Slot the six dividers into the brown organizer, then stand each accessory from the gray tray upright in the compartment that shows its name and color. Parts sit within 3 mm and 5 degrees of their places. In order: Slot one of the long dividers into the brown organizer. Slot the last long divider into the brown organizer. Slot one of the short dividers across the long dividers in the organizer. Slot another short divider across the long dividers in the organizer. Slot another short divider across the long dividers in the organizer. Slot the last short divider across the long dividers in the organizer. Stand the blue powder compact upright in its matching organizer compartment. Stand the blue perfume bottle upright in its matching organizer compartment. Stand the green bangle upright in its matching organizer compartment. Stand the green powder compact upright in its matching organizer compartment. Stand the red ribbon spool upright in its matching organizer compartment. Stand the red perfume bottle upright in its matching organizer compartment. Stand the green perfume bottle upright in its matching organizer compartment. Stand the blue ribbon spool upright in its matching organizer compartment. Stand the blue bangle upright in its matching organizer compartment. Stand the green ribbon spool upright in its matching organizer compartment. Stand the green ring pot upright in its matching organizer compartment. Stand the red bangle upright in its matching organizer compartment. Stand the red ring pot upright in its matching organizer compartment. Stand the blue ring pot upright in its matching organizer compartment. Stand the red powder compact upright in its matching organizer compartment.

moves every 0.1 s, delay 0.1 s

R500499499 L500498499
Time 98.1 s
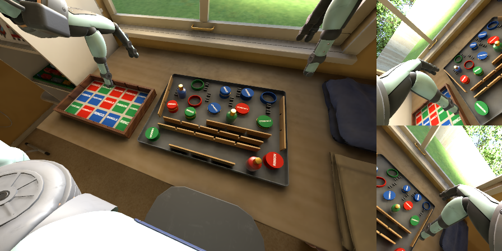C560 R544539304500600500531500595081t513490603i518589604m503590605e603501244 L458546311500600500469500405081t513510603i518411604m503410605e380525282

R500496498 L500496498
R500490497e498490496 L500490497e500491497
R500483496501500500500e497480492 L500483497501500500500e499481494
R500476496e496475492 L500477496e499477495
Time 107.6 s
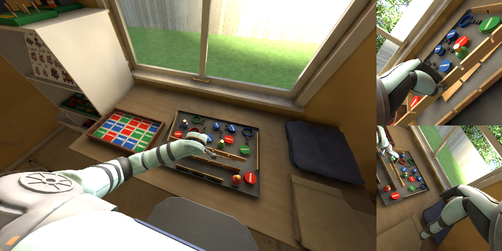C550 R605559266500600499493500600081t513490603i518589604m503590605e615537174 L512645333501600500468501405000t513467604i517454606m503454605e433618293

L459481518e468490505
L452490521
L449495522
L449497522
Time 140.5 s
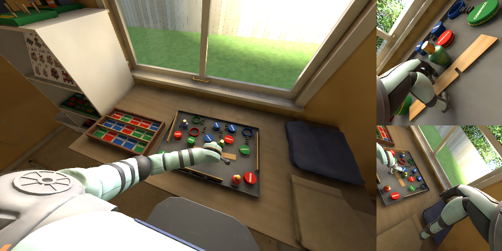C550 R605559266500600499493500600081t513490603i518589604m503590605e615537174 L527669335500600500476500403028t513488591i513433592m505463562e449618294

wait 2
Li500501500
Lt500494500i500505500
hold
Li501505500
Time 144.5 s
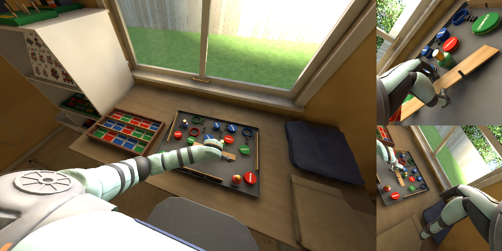C550 R605559266500600499493501600081t513490603i518589604m503590605e615537174 L527663334500600500476500403016t514481591i514442592m505463553e448619293

L497511492
L498510494e497500500
L498508497
L498504499
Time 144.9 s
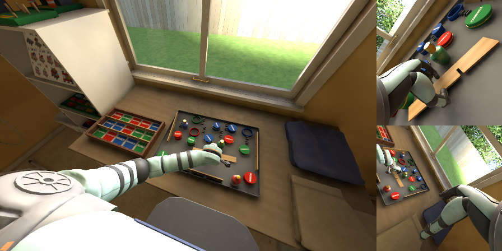C550 R605559266500600499493500600081t513490603i518589604m503590605e615537174 L526668332500600500476500403016t514481591i514442592m505463553e447619292

L499502499t500498499m500499500
Lt500499500i500502500
Lt500501500i500499500m500501500
Li500498500m500501500
Lt500503500i500497500
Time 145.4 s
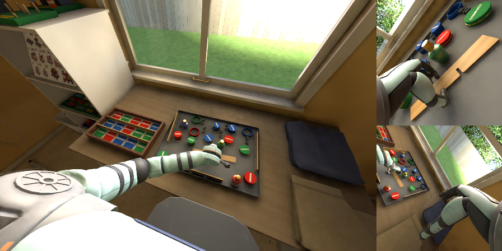C550 R605559266500600499493500600081t513490603i518589604m503590605e615537174 L526669332500600500476500403017t514482591i514442592m505463553e448619292

Lt500503500i500497500
Lt499506500i499494500m500500503
Li499494500m500500505
Lm500500507
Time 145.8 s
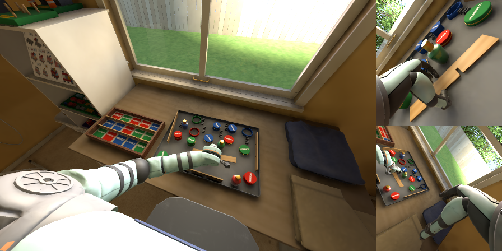C550 R605559266500600499493501600081t513490603i518589604m503590605e615537174 L526669332500600500476500403022t514485591i514437592m505464554e447619292

hold
Lm500500504
hold
hold
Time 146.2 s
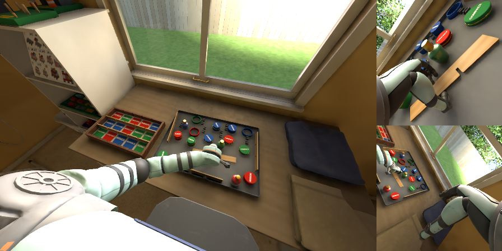C550 R605559266500600499493500600081t513490603i518589604m503590605e615537174 L526669332500600500476500403027t513489591i513433592m505464562e447619292

L501498499
L504498498500500499500
L505499498
L504500498
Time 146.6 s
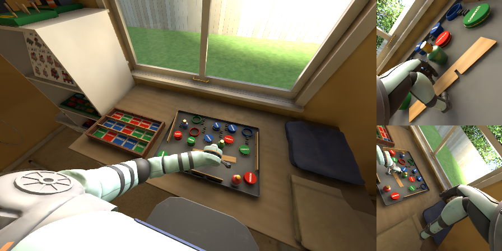C550 R605559266500600499493501600081t513490603i518589604m503590605e615537174 L528669332500600500476500403027t513489591i513433592m505464562e448619292

hold
L500500499
hold
hold
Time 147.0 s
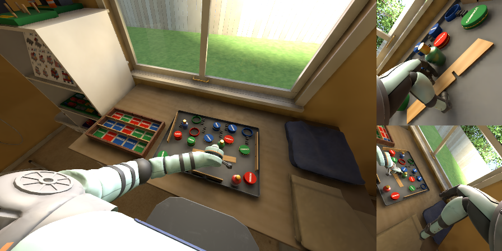C550 R605559266500600499493500600081t513490603i518589604m503590605e615537174 L529669331501600500476500403028t513489591i513433592m505464562e450619292

hold
Lt501494500i500505500
hold
Li501505500
Li501505500
Li501505500
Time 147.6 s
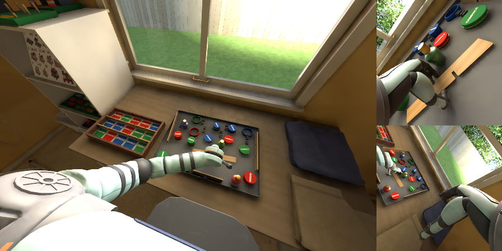C550 R605559266500600499493501600081t513490603i518589604m503590605e615537174 L529669331501600500476500403020t514483591i514438592m505464562e450619291

Li500505500
Lt500502499i500501499
Lt500499499i500502499
Lt500496499i501503498m500500497
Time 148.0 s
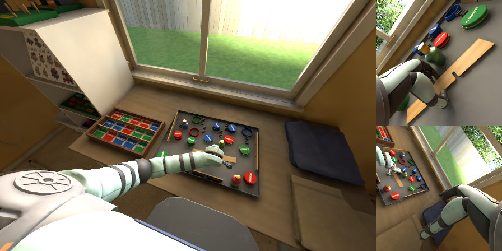C550 R605559266500600499493500600081t513490603i518589604m503590605e615537174 L529669331501600500476500403019t514484590i514442591m505464562e450619291

hold
Lt500496499i500504499
Li500505499m500500497
hold
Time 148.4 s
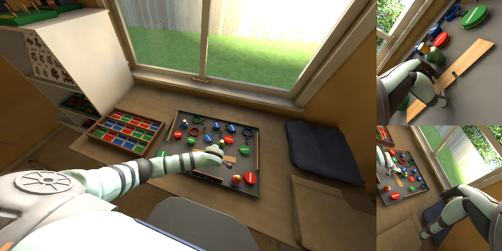C550 R605559266500600499493500600081t513490603i518589604m503590605e615537174 L529669331501600500476500403016t514482591i514442591m505464558e450619292

Lm500500497
hold
Lt500497499m500500497
hold
hold
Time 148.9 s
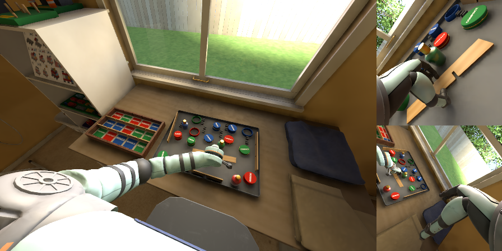C550 R605559266500600499493500600081t513490603i518589604m503590605e615537174 L529669331501600500476500403016t514482591i514442592m505464554e450619292

hold
Li501506498m500499499
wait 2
L499496500t500495498i501507498
L499493500
L499490500
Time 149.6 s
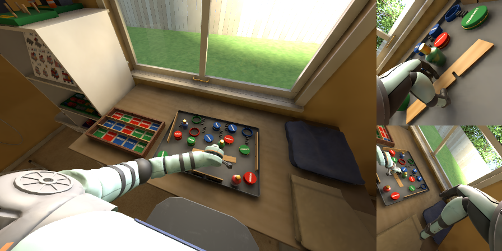C550 R605559266500600499493501600081t513490603i518589604m503590605e615537174 L529668331501600500476500403017t514482591i514442592m505463553e449619291

L499489499
L499489499
L499487499
L499486500
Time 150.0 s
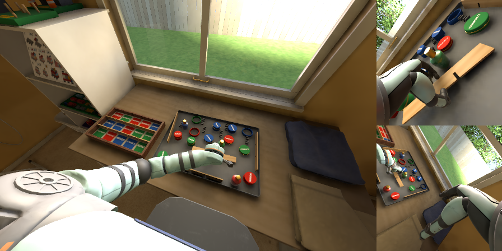C550 R605559266500600499493500600081t513490603i518589604m503590605e615537174 L529664331501600500476500403017t514481591i514442592m505463553e449620291

L499486500
L499491500
L499496499
hold
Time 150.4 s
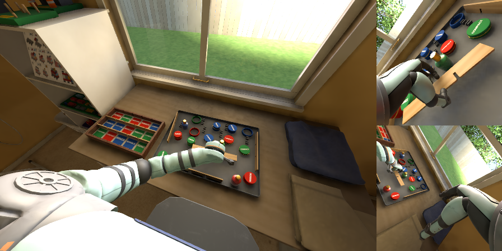C550 R605559266500600499493500600081t513490603i518589604m503590605e615537174 L529660331501600500476500403017t514481591i514442592m505463553e449620291

hold
L499485500
L499470500e503498503
L499458499e506497503
L497453501500501500500e505495506
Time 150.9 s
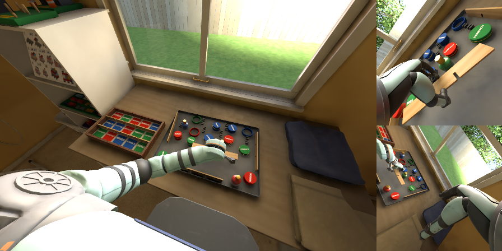C550 R605559266500600499493501600081t513490603i518589604m503590605e615537174 L529652331501600500476500403017t514481591i514442592m505463553e450619292

L485459509500504500500e492493513
L472470519500508500500
L462482525500511499500
L456491527500513499500
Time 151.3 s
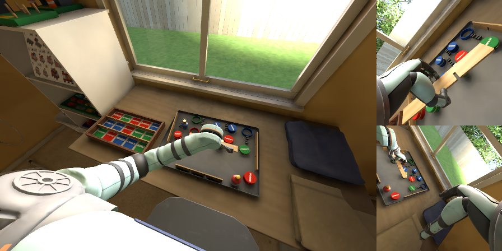C550 R605559266499600500493500600081t513490603i518589604m503590605e614537174 L520636337501600500468500405017t514481591i514442592m505463553e440616298

L453495527500515499500
L452497526499516499500
L453498524499517499500
L454498522499517499500
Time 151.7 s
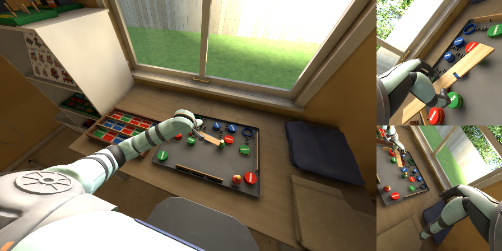C550 R605559266500600500493500600081t513490603i518589604m503590605e615537173 L501635348503600499447500416017t514481591i514442592m505463553e418607301

L453499520499517499500
L454499519499517499500
L454499517499517499500
L454499516500517499500
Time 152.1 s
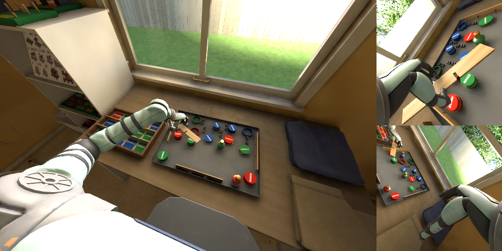C550 R605559266500600500493500600081t513490603i518589604m503590605e615537174 L483635356504600497429500430017t514481591i514442592m505463553e404599301

L454499515500517499500
L454498513499517500500
L454499511499518500500
L453499510499518500500e495493500
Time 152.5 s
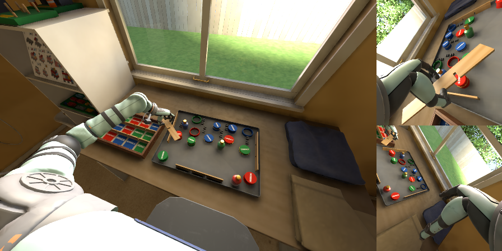C550 R605559266500600499493500600081t513490603i518589604m503590605e615537174 L463635363504600495413501450017t514481591i514442592m505463553e394591299

L451499510499517500500
L451499508498517500500
L449500506498517500500
L448502505499517500500
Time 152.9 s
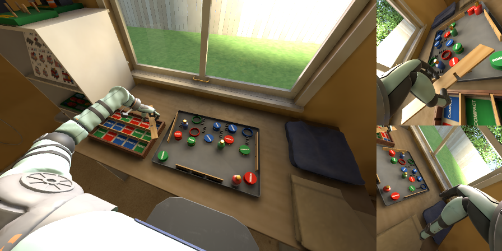C550 R605559266500600499493500600081t513490603i518589604m503590605e615537174 L439635368503600491403501477017t514481591i514442592m505463553e393587300

L448506504499516501500
L450510503499515501500
L457518501499512501500
L466525499499509502500
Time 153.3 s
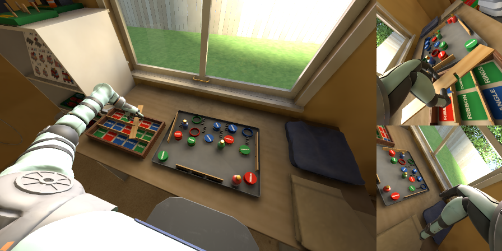C550 R605559266500600499493500600081t513490603i518589604m503590605e615537174 L419638369502599490400502498017t514481591i514442592m505463553e396585305

L481528499500505502500
L494526499
L500515499
L502504499
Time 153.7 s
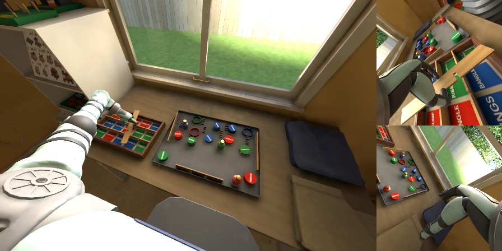C550 R605559266500600499493501600081t513490603i518589604m503590605e615537173 L409651369502599490400502506017t514481591i514442592m505463553e410583315

hold
hold
hold
hold
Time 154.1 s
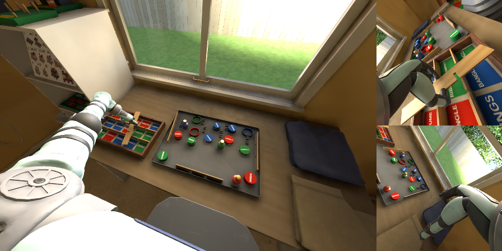C550 R605559266500600499493500600081t513490603i518589604m503590605e615537174 L410651369500599490400501506017t514481591i514442592m505463553e411583316

hold
L501498498
hold
hold
